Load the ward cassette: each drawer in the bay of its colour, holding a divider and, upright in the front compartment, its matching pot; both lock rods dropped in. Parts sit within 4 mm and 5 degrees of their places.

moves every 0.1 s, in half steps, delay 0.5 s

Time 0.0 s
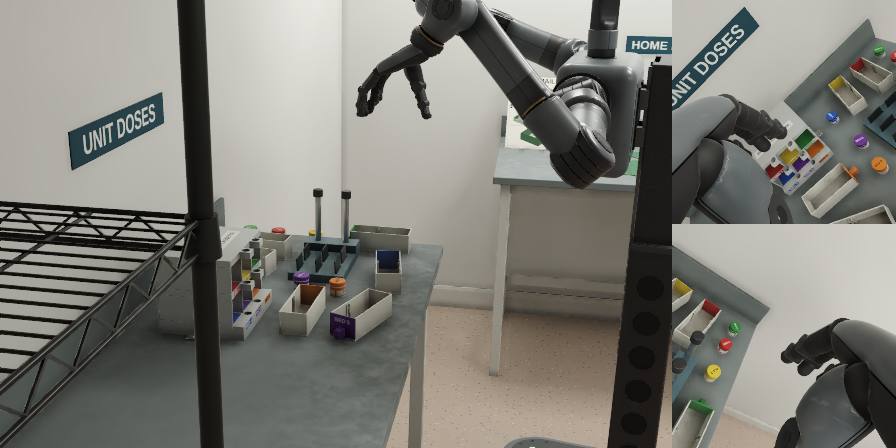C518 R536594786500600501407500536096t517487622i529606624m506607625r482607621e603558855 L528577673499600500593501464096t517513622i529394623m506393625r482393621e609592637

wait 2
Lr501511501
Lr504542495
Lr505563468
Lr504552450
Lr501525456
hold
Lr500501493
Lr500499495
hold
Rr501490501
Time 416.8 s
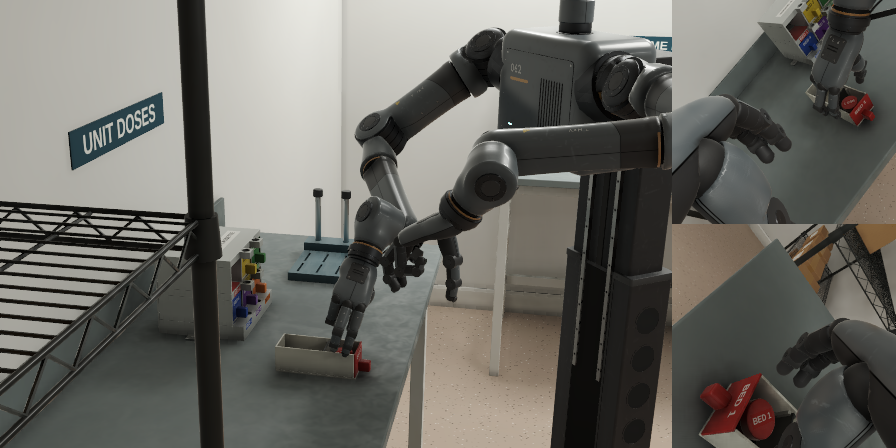C518 R505670617474596506478500402072t516503624i528591625m506591625r487540567e523602726 L534624566499600498586500450072t517498624i528409625m506409624r487460566e641561556

R501524498
R501534498501500503500
R501536498
R500528500
hold
R500502500
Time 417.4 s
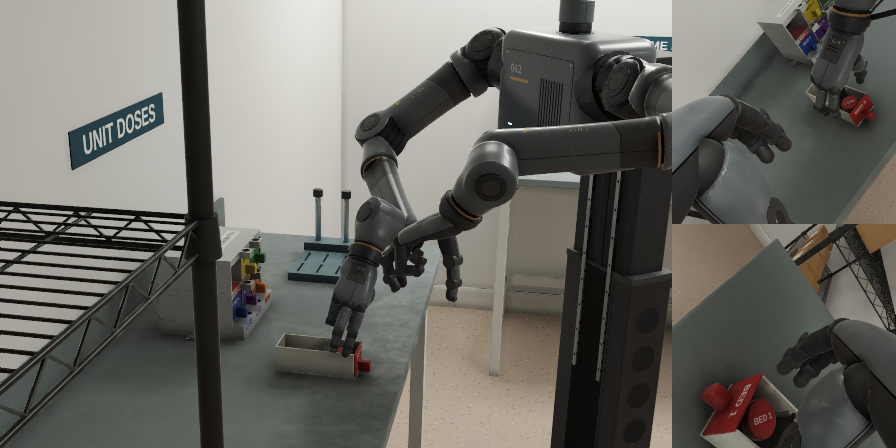C518 R505671617474597506478500402072t516503624i528591625m506591625r487540567e523603726 L534624566499600498586500450072t517498624i528409625m506409624r487460566e641561556

hold
hold
Rt500505500i500496500m500495500
hold
Rt500505500i500496500m500495500
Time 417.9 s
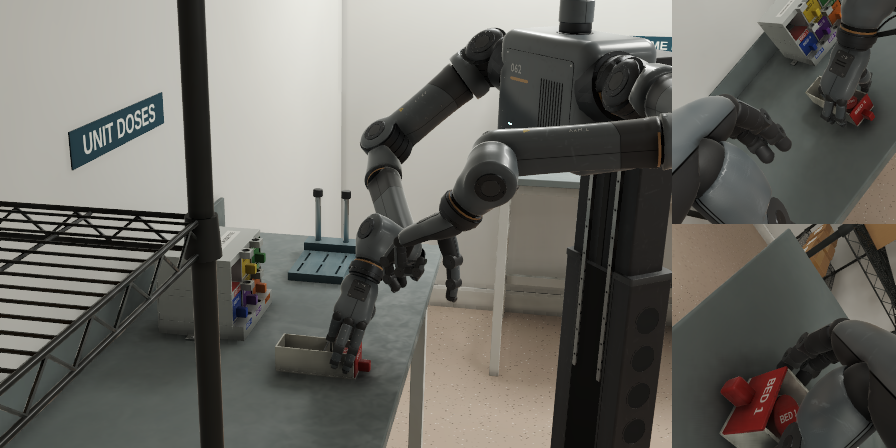C518 R506678617473596507478501402072t516503624i528591625m506591625r487540567e526606724 L534624566499600498586500450072t517498624i528409625m506409624r487460566e641561556

Rt500505500i500496500m500495500
Rt500505500i500496500m500495500
Ri500496500m500495500
Rt500499500i500496500m500498500
Rt500499500i500496500m500500499
Ri500496500
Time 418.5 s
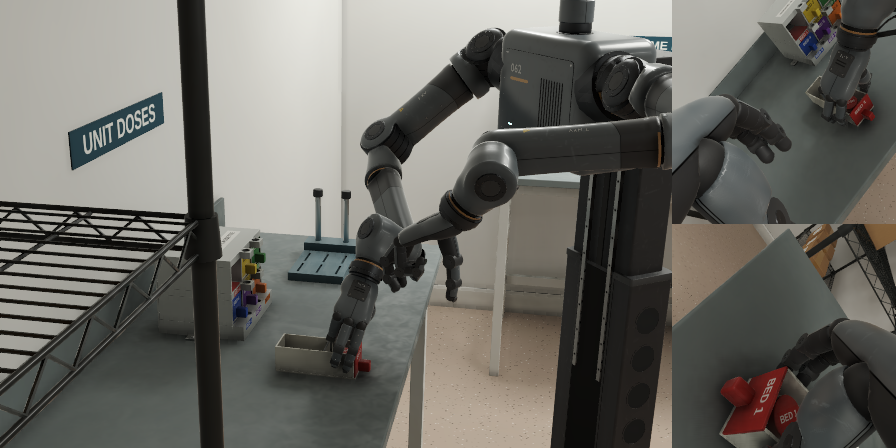C518 R506678617473596506478500402063t517507624i527587625m506586625r487540567e526606724 L534624566499600498586500450072t517498624i528409625m506409624r487460566e641561556

Rt500501500i500500499m500499500
Rt501511500i500497500m500495500r500500499
Rt501520498i499492499m500491499r500500497
Rt502525497i499488499m500488498
Rr500500497
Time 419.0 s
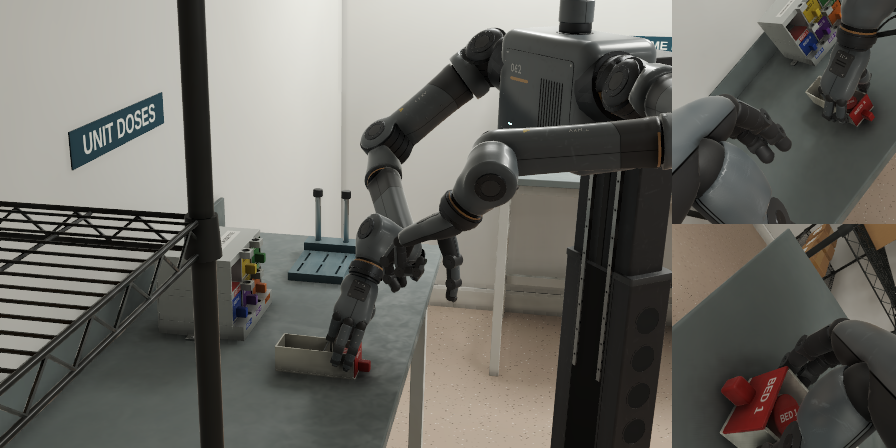C518 R506678617473596506478500402056t516509624i527582625m506582625r487540567e526606724 L534624566499600498586500450072t517498624i528409625m506409624r487460566e641561556

R500498500t502524496i499486498m500487497r500500497
R500496500t502525496r500500497
R500484500i499487498r500500497
R500470500500498500500
R499450504500496500500r500501497e477470512
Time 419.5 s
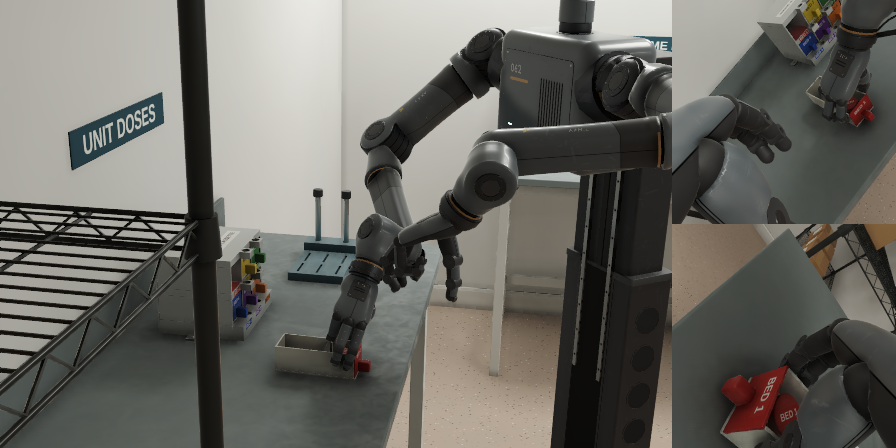C518 R506678617473596506478500402052t517512624i527581625m506581624r487540564e526606724 L534624566499600498586500450072t517498624i528409625m506409624r487460566e641561556

R498430512501494503500
R491420529501492503500
R485420548501490503500r500501499
R477428566501490503500
R472444583501490503500
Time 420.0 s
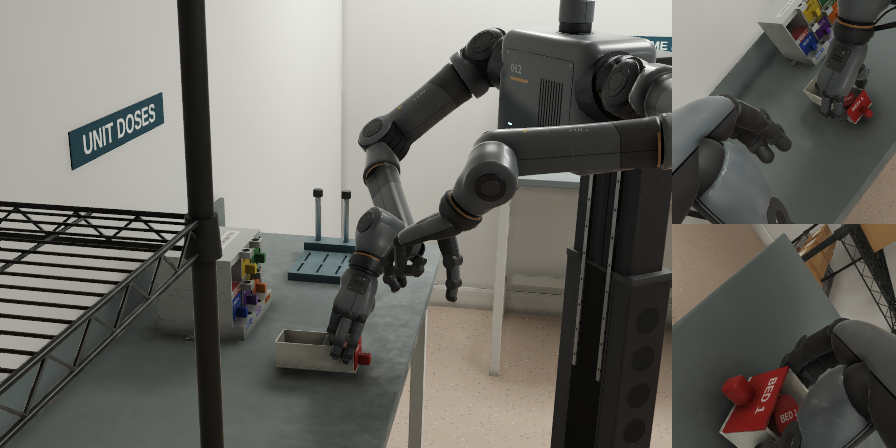C518 R505675617473596506478500402052t517511624i527580625m506580624r487540560e525605724 L534624566500600498586500450072t517498624i528409625m506409624r487460566e641561556

R468462595501490503500r500501499e492444590
R467476599501490503500e502444593
R469488591499492502500e510452581
R473498578499494502500
R480510557501494503500
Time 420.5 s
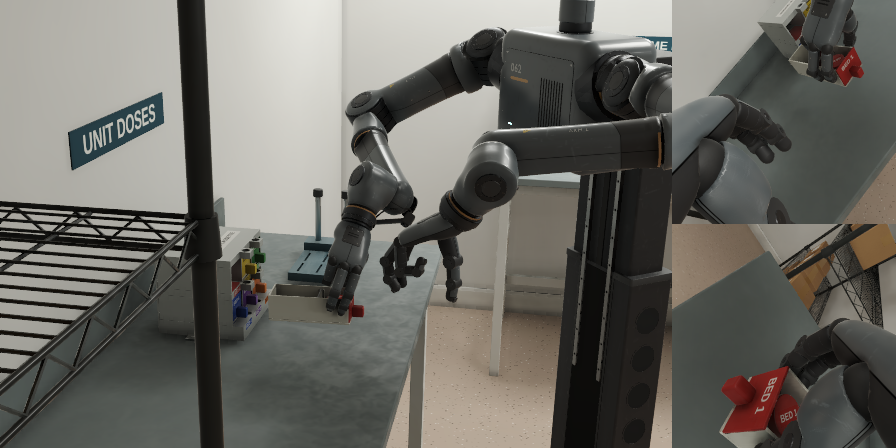C518 R502654628471595504487500401052t517511624i527580624m506580624r487542557e518593737 L534624566499600499586500450072t517498624i528409625m506409624r487460566e641561556

R488520532
R494520513
R499512504
hold
hold
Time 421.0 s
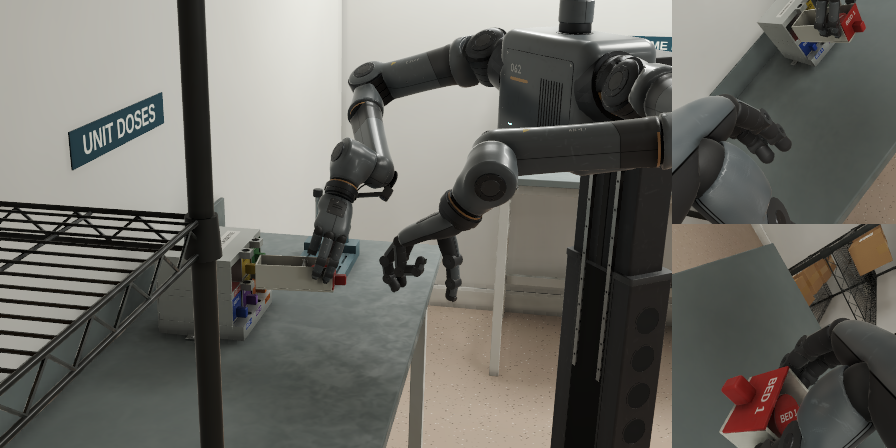C518 R494650651468595502494500400052t517511624i527580624m506580624r486543556e519580759 L534624566499600498586500450072t517498624i528409625m506409624r487460566e641561556

hold
R500498500
hold
R497502501501500503500
R495506503500498506500
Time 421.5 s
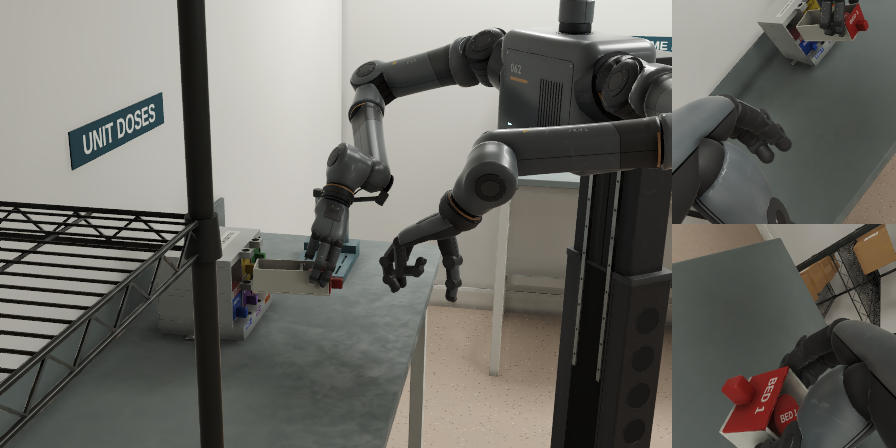C518 R493654654468595502495500400052t517511624i527580624m506580624r486543556e521580762 L534624566500600498586500450072t517498624i528409625m506409624r487460566e641561556

R495510503499498508500
R495508503499500508500
R495506503500500506500
R495508503500500506500
R493508502
R489506501
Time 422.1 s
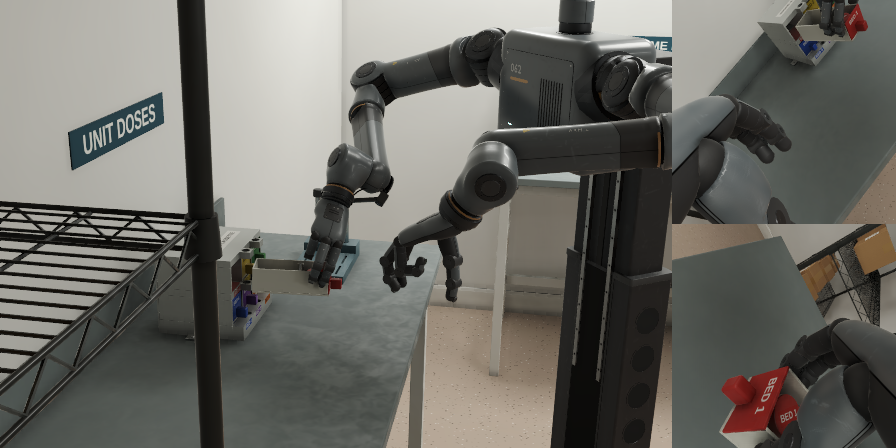C518 R492654654466594502496501400052t517511624i527580624m506580624r486543556e521581762 L534624566500600498586500450072t517498624i528409625m506409624r487460566e641561556

R487500500499500497500
R487492500500500494500
R487488502501500492500
R485486501501500492500
R485486500501500492500
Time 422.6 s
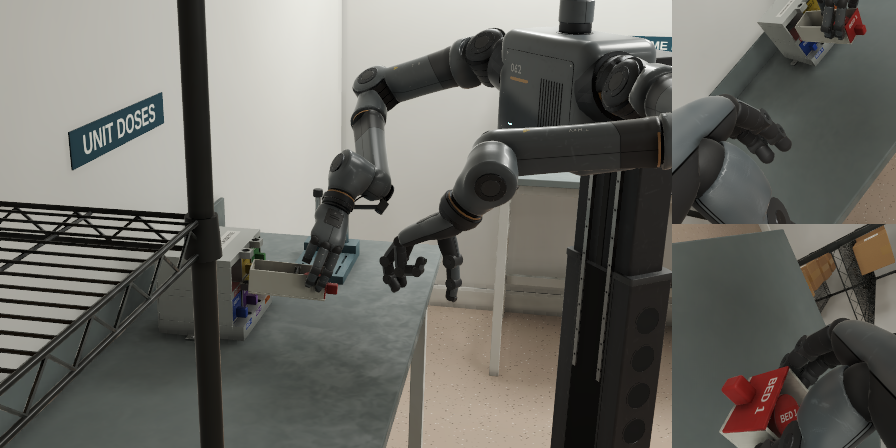C518 R491656655461592502496500400052t517511624i527580624m506580624r486543556e522584762 L534624566499600498586500450072t517498624i528409625m506409624r487460566e641561556

R485488500499500491500
R485492501
R484496503
R491498503
hold
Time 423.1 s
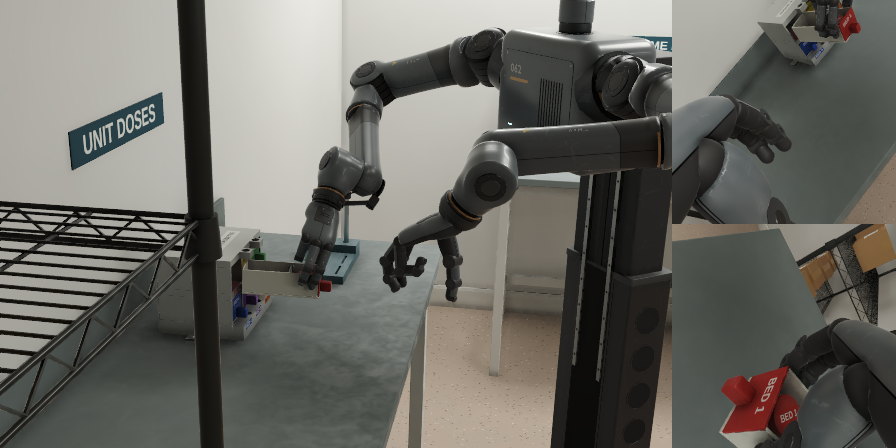C518 R487655655466594502496500400052t517511624i527580624m506580624r486543556e520580761 L534624566499600498586500450072t517498624i528409625m506409624r487460566e641561556

hold
R500500500
hold
R502500507
R503500511
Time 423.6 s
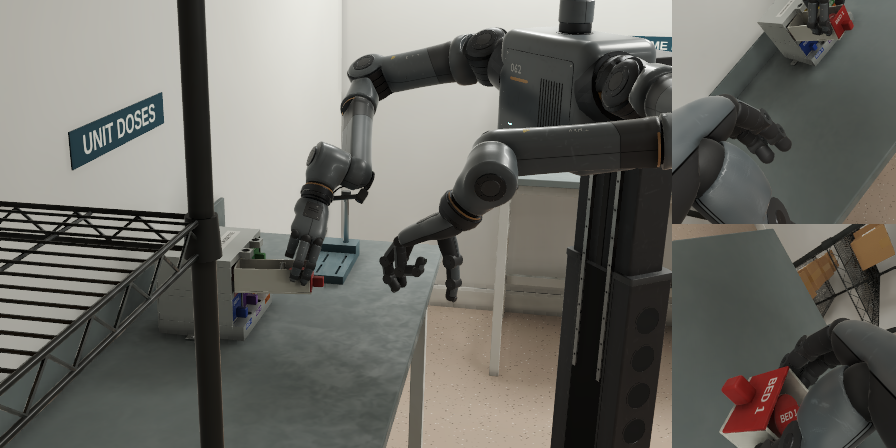C518 R483654656470595501496500400052t517511624i527580624m506580624r486543556e519576760 L534624566500600498586500450072t517498624i528409625m506409624r487460566e641561556

R494500505502504501500
R485498495500508500500
R480498490501512498500
R479498487501514498500
R475498486500516500500
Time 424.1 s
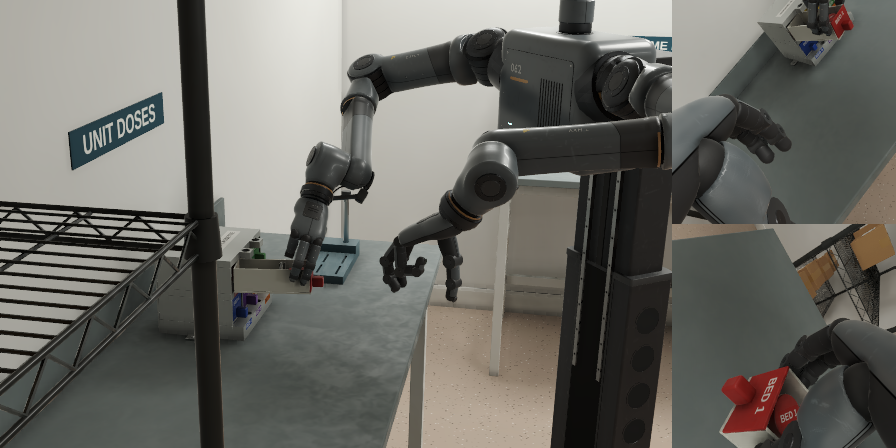C518 R483654656470595501496500400052t517511624i527580624m506580624r486543556e519576761 L534624566500600498586500450072t517498624i528409625m506409624r487460566e641561556

R473498487499516502500
R464498493499510502500
R455498503500504500500
R450498507500502500500
R449500509e490482486
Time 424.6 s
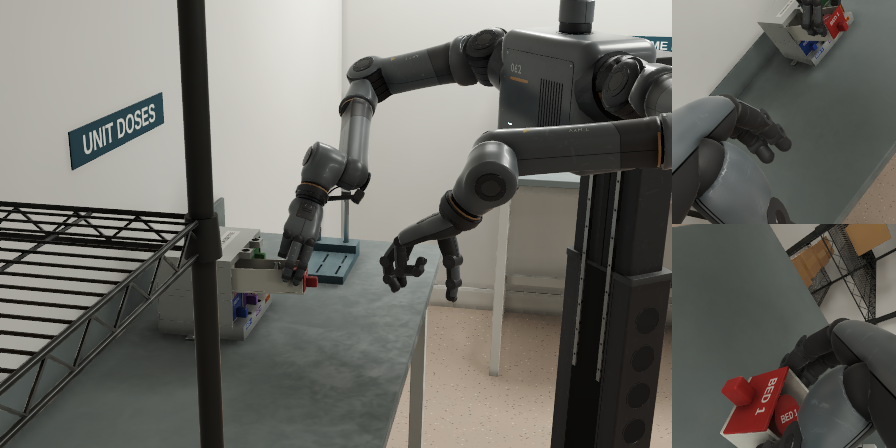C518 R480654655471596504488501401052t516511624i527580624m506580624r486543556e518577758 L534624566499600498586500450072t517498624i528409625m506409624r487460566e641561556

R457500510
R468498507
R484500503
hold
hold
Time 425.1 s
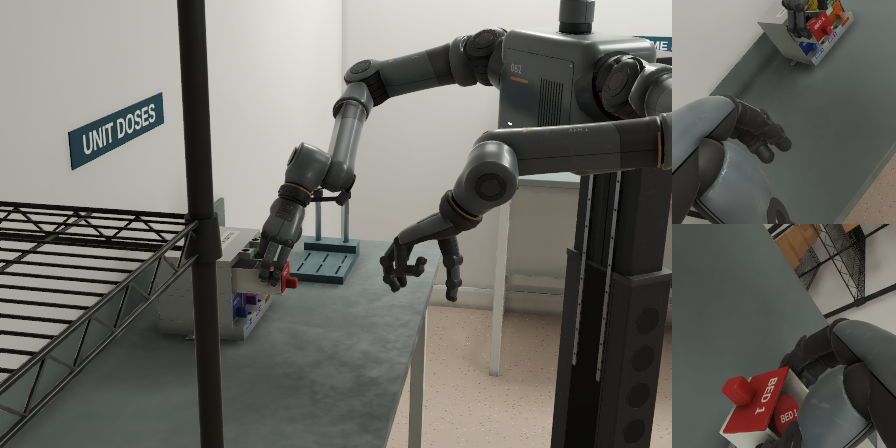C518 R469653654471596506480501402052t516511624i527580624m506580624r486543556e516578754 L534624566499600498586500450072t517498624i528409625m506409624r487460566e641561556

hold
hold
Rt502519498i499491500m500490498
Rt500506500i500497500m500497500
Rt500499500i500501500m500501500
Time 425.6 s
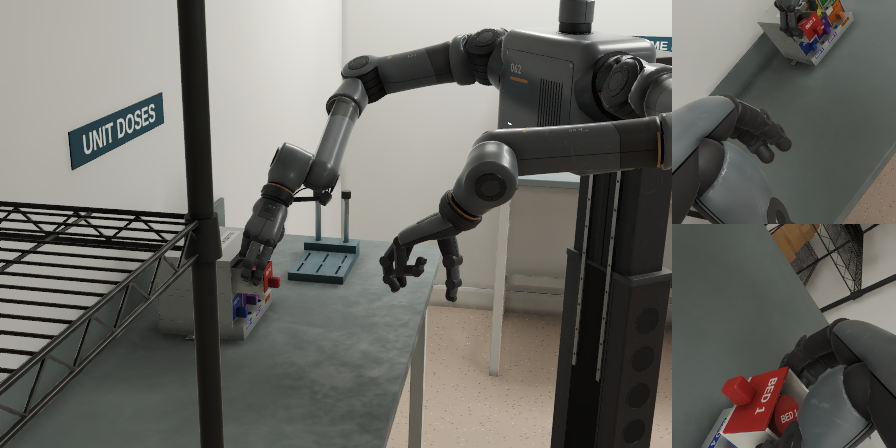C518 R462654655471596506480501402052t516511624i527580624m506580624r486543556e515576752 L534624566500600498586500450072t517498624i528409625m506409624r487460566e641561556

Rt500499500m500501500
Rt500499500i500502500m500502500
Rt500498500i500502500m500502500
Rt500495500i501506500m500505500r500499502
Rt500493500i501508500m500508500r500499505
Rt501495500r500499505
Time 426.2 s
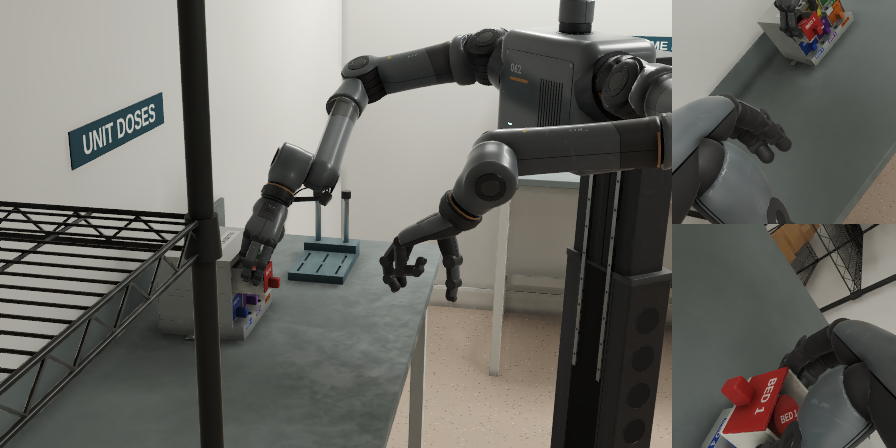C518 R462654655471595506480501402055t516509624i527581625m506582625r486543556e515576752 L534624566500600498586500450072t517498624i528409625m506409624r487460566e641561556

Rr500499506
R504500501r500499505
R518502497r500499504
R538504493499500497500
R558508489r500500501
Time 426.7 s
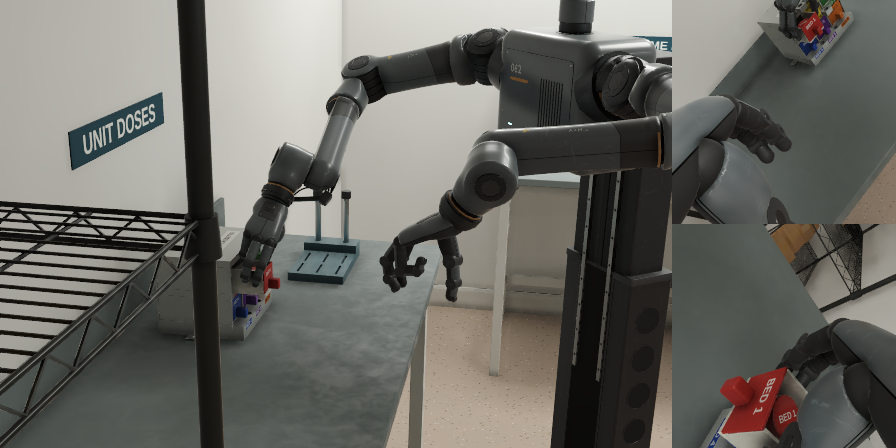C518 R462654655471595506480501402066t516505624i527587625m506587625r487542559e515576752 L534624566499600498586500450072t517498624i528409625m506409624r487460566e641561556

R567508488499500497500r500500501
R560508490499502496500
R545508497
R528510517
R515514538
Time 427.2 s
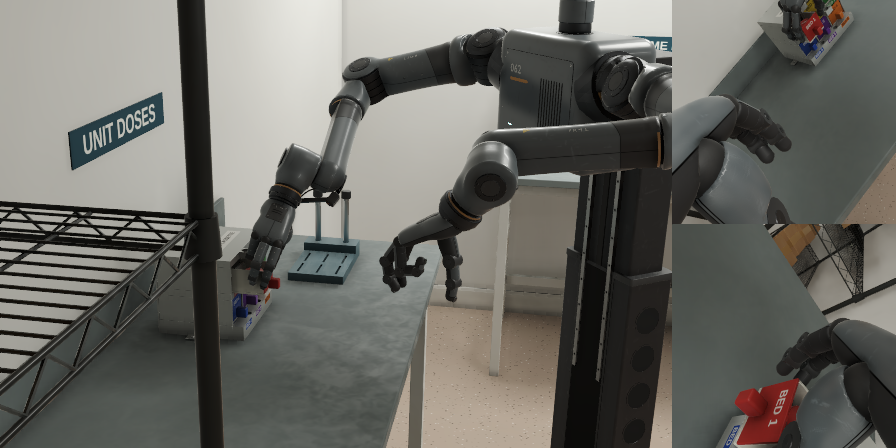C518 R467654654472596506480500402072t517502624i528590625m506591625r487540566e516577753 L534624566500600498586500450072t517498624i528409625m506409624r487460566e641561556

R509514545
R506512540
R503506524499500502500
R499502508500498506500
R497502501501500509500
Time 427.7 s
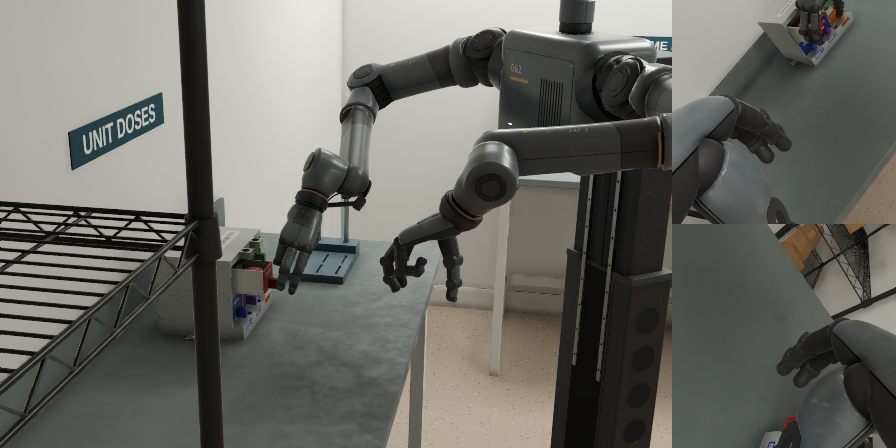C518 R480657655474596506479501402072t517502624i528591625m506591625r487540567e519581757 L534624566499600499586500450072t517498624i528409625m506409624r487460566e641561556

R496502499503500509500
R496502501503500509500
R495502503501500509500
R497500501501500509500
R498500499501500509500
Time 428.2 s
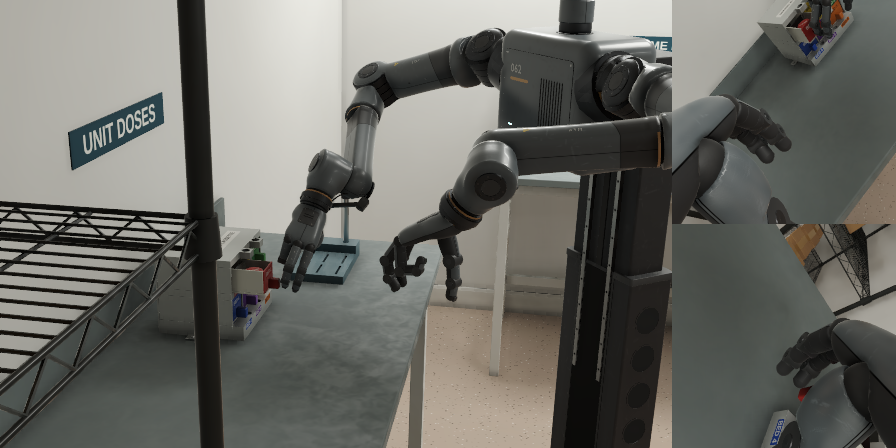C518 R481659662471596506480500402072t517502624i528591625m506591625r487540567e522581764 L534624566499600498586500450072t517498624i528409625m506409624r487460566e641561556

R498500499501500509500
R497502501502500507500
R496502501502500507500
R496502501501500509500
R497502503501500509500
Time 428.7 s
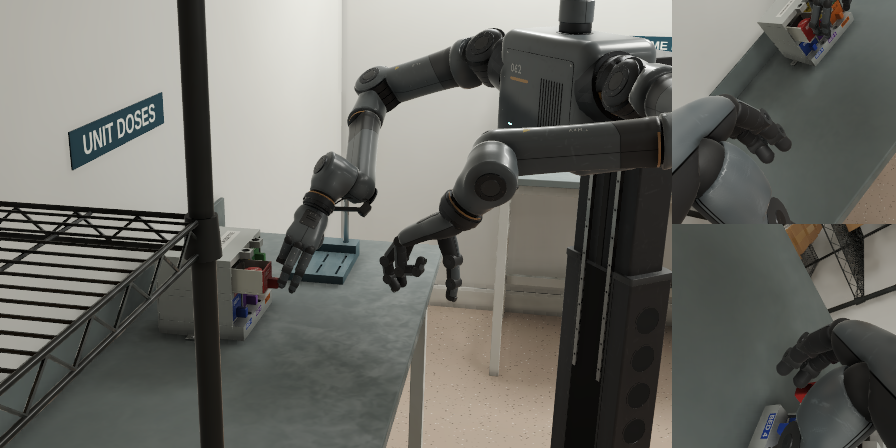C518 R479659662463593508480500402072t517502624i528591625m506591625r487540567e523584764 L534624566499600498586500450072t517498624i528409625m506409624r487460566e641561556

R497502503501500509500
R496500501501500509500
R496500499501500509500
R497502501501500509500
R497502501501500509500
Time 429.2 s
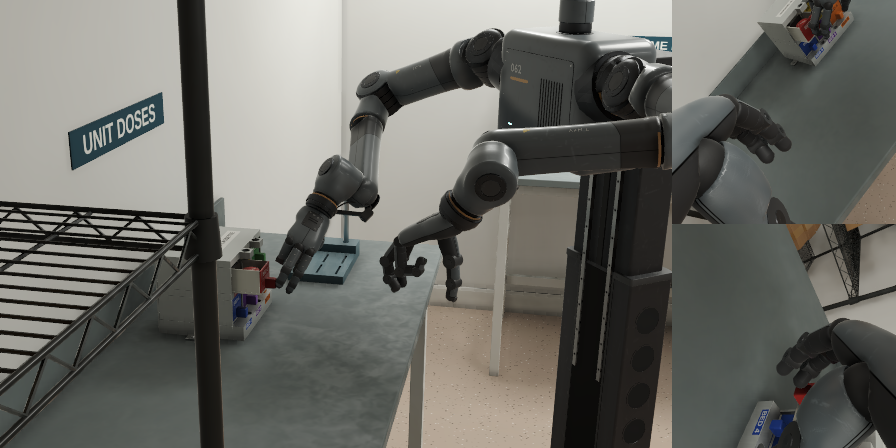C518 R478659662457590509480500402072t517502624i528591625m506591625r487540567e524586764 L534624566499600498586500450072t517498624i528409625m506409624r487460566e641561556

R496500501503500509500
R496500501503500509500
R497502501501500509500
R497502501501500509500
R497502501501500509500
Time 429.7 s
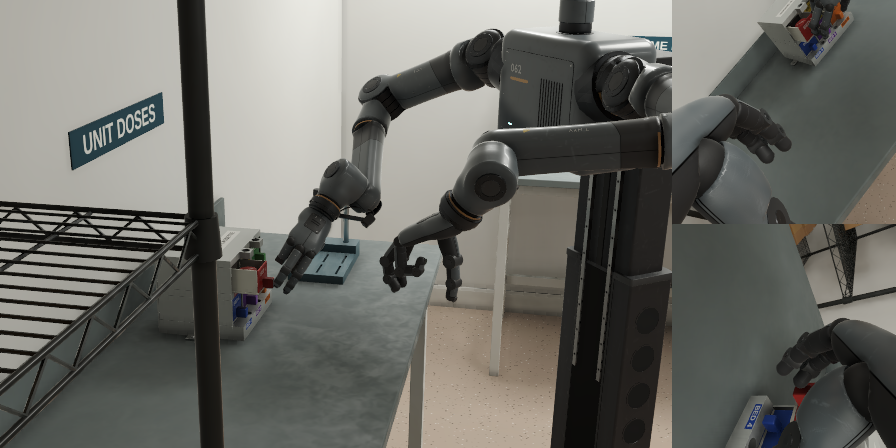C518 R477660663449586510480500402072t517502624i528591625m506591625r487540567e525589764 L534624566499600498586500450072t517498624i528409625m506409624r487460566e641561556

R496502501501500509500
R496502501501500509500
R497502501502500507500
R497502501502500507500
R497502501501500509500
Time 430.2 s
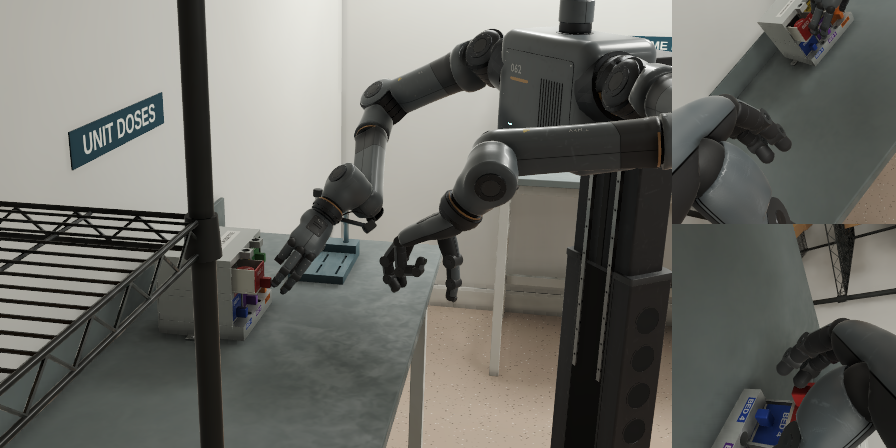C518 R476660663443581512480500402072t517502624i528591625m506591625r487540567e526591764 L534624566499600498586500450072t517498624i528409625m506409624r487460566e641561556

R496500501501500509500
R496500501501500509500
hold
hold
hold
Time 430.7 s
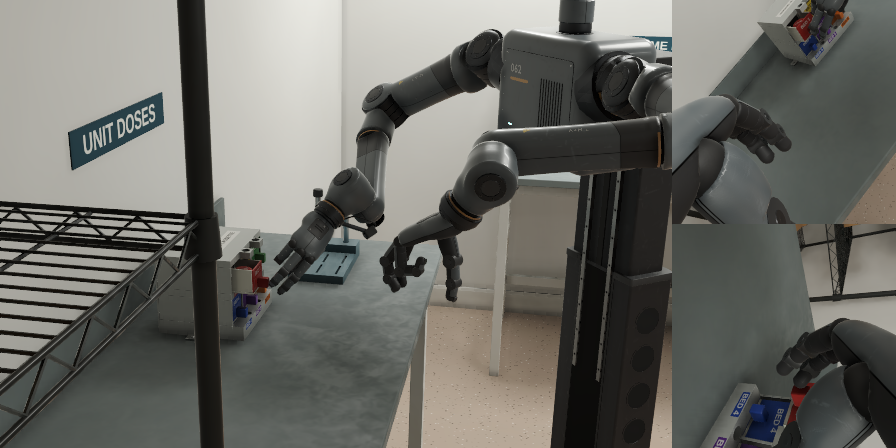C518 R475660663436576513480500402072t517502624i528591625m506591625r487540567e527593763 L534624566499600498586500450072t517498624i528409625m506409624r487460566e641561556

R497500501499500502500
R495502503
hold
R496500501
R496498501e494492498
